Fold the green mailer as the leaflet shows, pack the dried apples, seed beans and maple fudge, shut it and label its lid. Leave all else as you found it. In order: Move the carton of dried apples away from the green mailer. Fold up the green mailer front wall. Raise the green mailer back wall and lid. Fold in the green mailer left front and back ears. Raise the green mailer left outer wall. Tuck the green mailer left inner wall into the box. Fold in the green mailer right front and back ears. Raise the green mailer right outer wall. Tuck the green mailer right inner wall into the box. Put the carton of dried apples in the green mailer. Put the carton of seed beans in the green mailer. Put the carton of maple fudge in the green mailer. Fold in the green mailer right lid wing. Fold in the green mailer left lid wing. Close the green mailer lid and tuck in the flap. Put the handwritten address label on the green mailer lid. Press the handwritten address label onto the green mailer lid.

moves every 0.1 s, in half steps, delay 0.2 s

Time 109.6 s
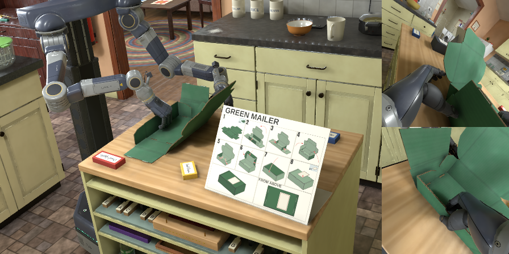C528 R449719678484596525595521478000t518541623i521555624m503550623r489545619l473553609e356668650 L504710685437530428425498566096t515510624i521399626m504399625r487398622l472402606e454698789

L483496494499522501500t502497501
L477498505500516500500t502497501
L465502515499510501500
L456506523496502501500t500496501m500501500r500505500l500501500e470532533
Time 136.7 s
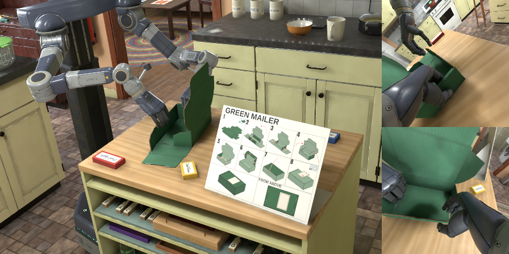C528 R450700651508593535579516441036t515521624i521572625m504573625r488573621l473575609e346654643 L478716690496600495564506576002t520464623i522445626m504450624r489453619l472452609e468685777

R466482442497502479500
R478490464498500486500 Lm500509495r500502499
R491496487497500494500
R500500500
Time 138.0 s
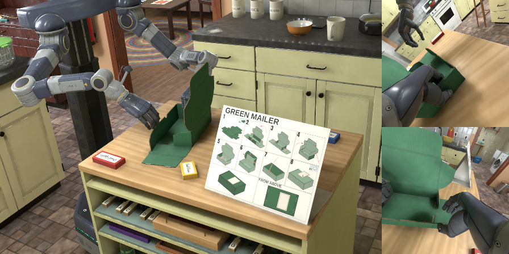C528 R443695637525592531580498440036t515521624i521572625m504573625r488573621l473575609e332658645 L478716690496600495564506577002t520464623i522445626m503450624r488454619l472452609e468685777

R519496488500494503500 L500500503501506499500
R507496493500498503500 L498496504501512499500
R497494500500502503500 L498496504500516500500t496462478m501508496
R490494501500504503500 L498496504500516500500
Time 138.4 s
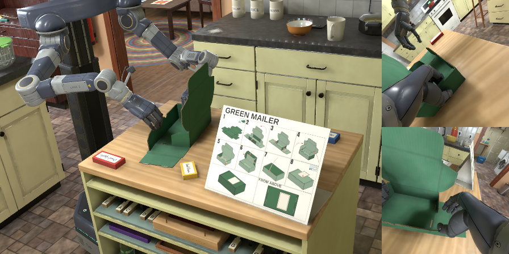C528 R447694634522592533583500444036t515521624i521572625m504573625r488573621l473575609e336657644 L479716690496600496566505575002t519464623i522445626m504449624r489453620l472452609e468685777

R486496502500506503500 L500498503499518499500t496464481i497525487m500508496
R486498502501506501500 L500500503499520499500t493471487i497521490m500506497r500502499
R486498499501506501500 L499500501500518500500t493472487m500505497
R487498498501506504500 L499498501500516500500t494470486m501504498
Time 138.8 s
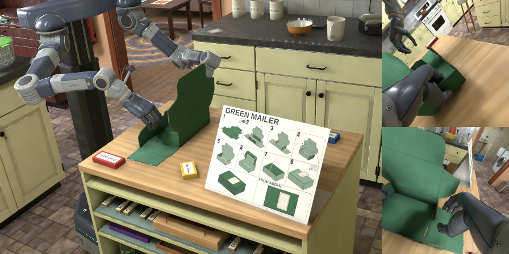C528 R445694634521592533581502441036t515521624i521572625m504573625r488573621l473575609e335656644 L478715691496600496575506566002t519464623i522445626m503449625r489452620l472452609e469682775

R490496495 L499498501500516500500t496465482m501506497r501505497
R495496491 L499500501500512500500t497461479i495522489m501507497
R497504494501500501500 L497506500500508500500t497460477i495523488m501508496
R500512500 L499512501i495524487r500504498e504494496
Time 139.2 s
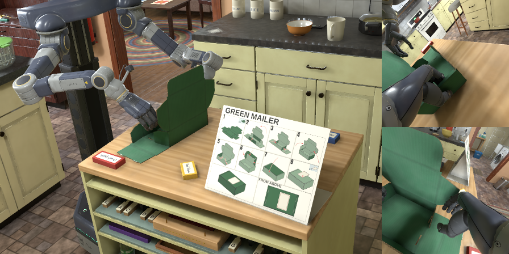C528 R443693633520592533579504439036t515521624i521572625m504572625r488573621l473575609e334655644 L478715691495600497582506557003t518465624i524446626m504449625r489452620l472452609e471679771

R500514503e503502500 L500518503i496526486
R500514503e503502500 L500524503
R500516500e501506501 L500530503
R501516499 L500536503t503460476m501511493r500502499
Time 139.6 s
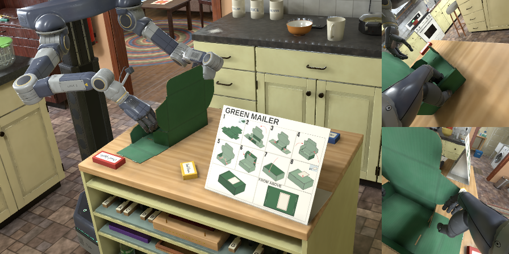C528 R442695632520592533579505439036t515521624i521572625m504573625r488573621l473575609e334656644 L478716691495600496584506555002t518464623i522445626m504449625r488452620l472452609e471678771

R503510500
hold
hold
R501500499
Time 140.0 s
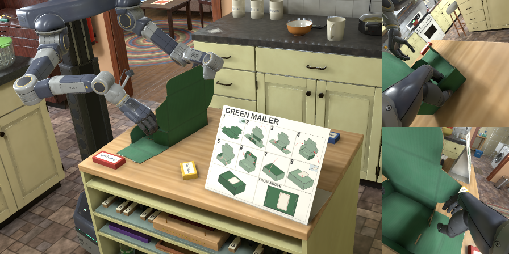C528 R442698632520592533579505439036t515521624i521572625m504573625r488573621l473575609e334657644 L478716690495600495584506554002t520463623i522445626m507448624r488452620l472452609e471678770

R500504500
R494524508500504500500
R486546518499508499500
R483554526496510498500
R490548534496510498500e481526515
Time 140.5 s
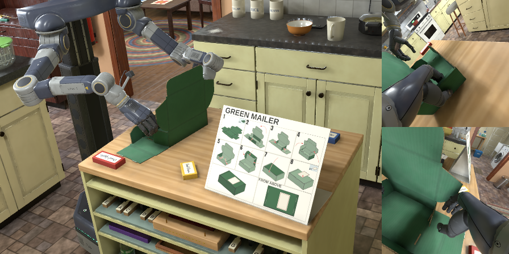C528 R442700633520592533578505438036t515521624i521572625m504573625r488573621l473575609e333658645 L479716690495600496584506554002t520463623i522445626m508448624r488452620l472452609e471678770

R508528550489506497500
R528510564482502492500
R548504559479500492500
R563504543479500492500
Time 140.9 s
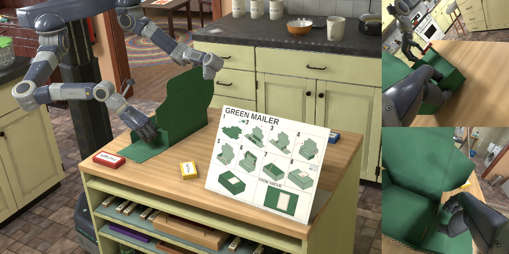C528 R440710640524593527574500433036t515521624i521572625m504573625r488573621l473575609e330665648 L479716690495600496584506554002t521463623i522445626m508448624r488452620l472452609e471678770

R573506517482500492500e564516501
R569508499483500494500e562506500
R544506492i500501500
R514496498
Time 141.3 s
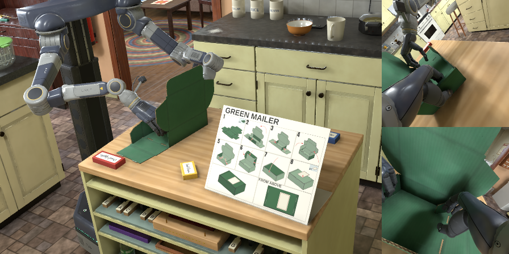C528 R455711648530595511573484434036t515521624i521572625m504572625r488573621l473575609e343671650 L479716690495600496584506554002t521463623i522445626m508448624r488452620l472452609e471678770

R497466511 L497534506
R488438522501500499500
R464444508508500500500m500502500
R437466484517498501500m500501500e435476491
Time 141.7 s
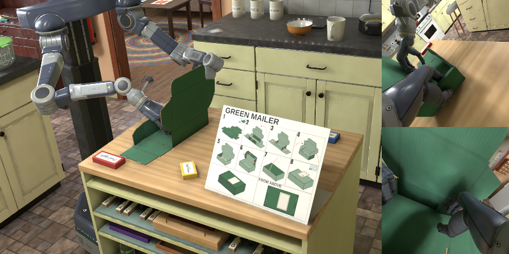C528 R458708649531595509573482434036t515521624i521573625m504572625r488573621l473575609e345670649 L479716690495600495584507554001t521463622i522444626m507449624r488453619l472452609e471678770

R421482467521498500500e412478499
R415488464521498500500m500499500e408484509
R415492475518498499500e410492517
R417496489516498496500e414498527
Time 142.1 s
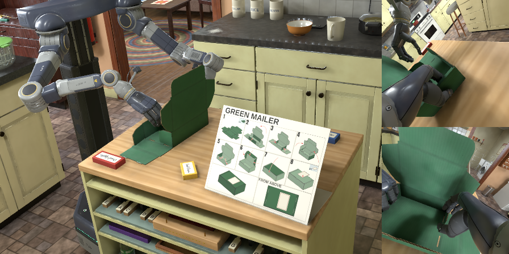C528 R444699646532593520573489433037t515521624i521573625m504573625r488573621l473575609e327665649 L479716690495600495584507554001t521463622i522444626m507448624r488453619l472452609e471678770

R417504510512498495500
R424510526509498495500
R455508522
hold
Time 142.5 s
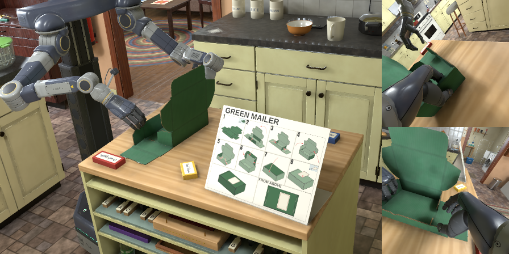C528 R428699646534589529574493433037t515521624i521573625m504572625r488573621l473575609e313666655 L479716690495600495584507554001t521463622i522444626m507448624r488453619l472452609e471678770

R503502503500500500500
hold
hold
hold
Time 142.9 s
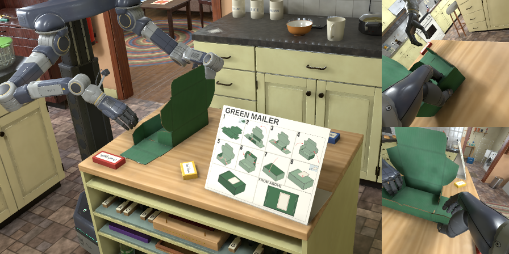C528 R422699649536588531574493433037t515521624i521573625m504572625r488573621l473575609e307668659 L479716690495600495584507554001t521463622i522444626m507448624r488453619l472452609e471678770

R501500499
R502500496
hold
hold
hold
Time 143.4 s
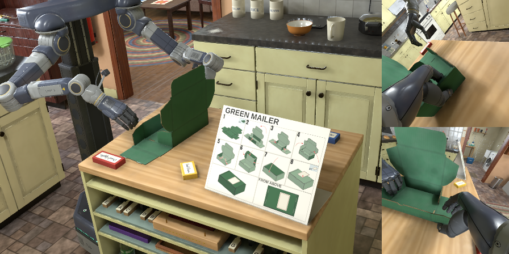C528 R422699648536588531574493433037t515521624i521573625m504572625r488573621l473575609e307668659 L479716690495600495584507554001t521463622i522444626m507448624r488453619l472452609e471678770

R508526490501496501500
R512550481500494500500
R518552473499494501500e519508494
R526542469499494501500e529498482
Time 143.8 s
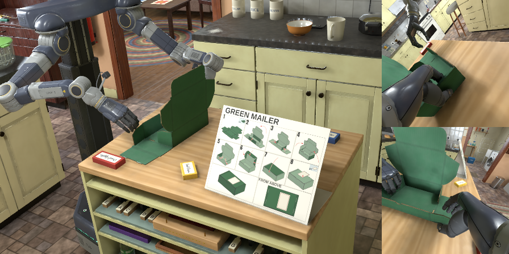C528 R422703647535588532575494435037t515521624i521573625m504572625r488573621l473575609e307668659 L479716690495600495584507554001t521463622i522444626m507448624r488453619l472452609e471678770

R543522464498496504500
R558502466495500507500
R570494482497500511500
R575496502498500513500
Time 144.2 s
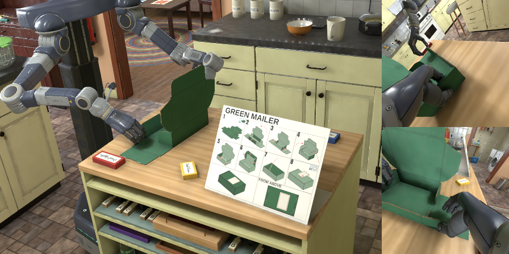C528 R431710639531590532578495437038t515520624i521573625m504572625r488573621l473575609e318668653 L479716690495600496584506554001t521463622i522444626m507448624r488453619l472452609e471678770

R571498524499500517500t500502500e586470467
R562500544502500520500t500503500e583468473
R545504559503500521500t501503500e576474482
R529508568505500523500e564480490
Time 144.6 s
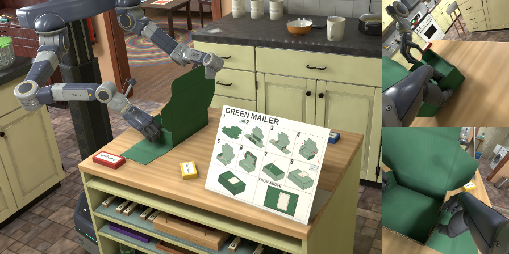C528 R444710641521592532578504438038t514519624i521573625m504572625r488573621l473575609e332664647 L479716690495600496584506554001t521463622i522444626m507448624r488453619l472452609e471678770

R505510571507500523500e546482494
R486510567508500520500t502500500
R487508542505498512500
R497500511
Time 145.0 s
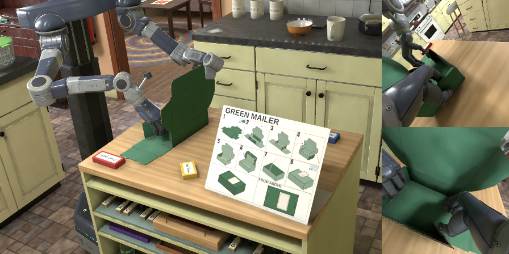C528 R448711656506593536576519438035t514523624i521573625m504572625r488573621l473575609e346659644 L479716690495600495584507554001t521463622i522444626m507448624r488453619l472452609e471678770

R505474487499500499500t502497500
R511448474496502493500
R509442465496500490500t501497500
R500448459496500487500t500498500e476484495
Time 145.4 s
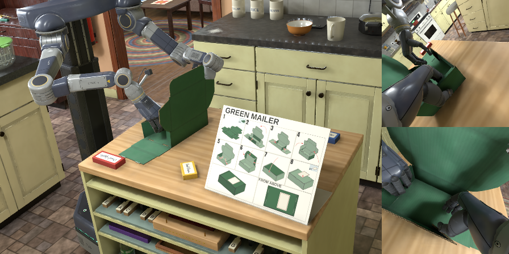C528 R448706657505593536576520438035t516522624i521573625m504572625r488573621l473575609e347656644 L478716690495600495584507554001t521463622i522444626m508448624r488453619l472452609e471678770

R485460451495502483500t499499500e455494498
R472472442494502478500t499500500e437510506
R465480440495500477500e430522512
R464484443495500480500e436522515
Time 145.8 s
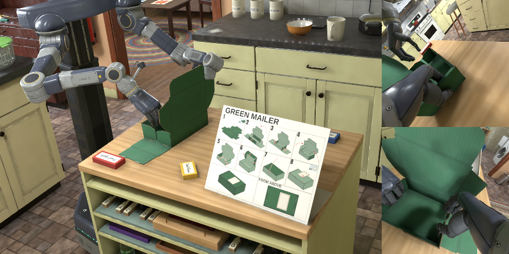C528 R446697648515593533577510437037t516521624i521573625m504572625r488573621l473575609e341654643 L478716690495600495584507554001t521463622i522444626m508448624r488453619l472452609e471678770

R479490465496500487500
R495496488
hold
hold
